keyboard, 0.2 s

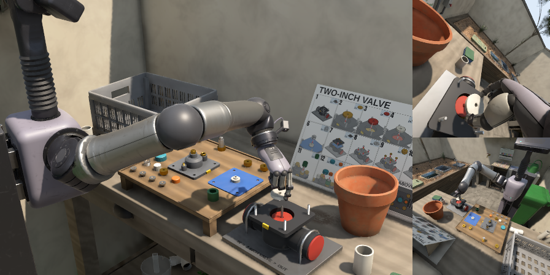R 154 619 1010, 0 100 -2, 40 -2 -91, 26, tips 13 13 105, 13 65 105, 5 38 52, -8 36 47. Base. Camera 768, -2 42 91, 100 4 0

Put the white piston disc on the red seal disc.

> d2 f8 s5 e1 x15
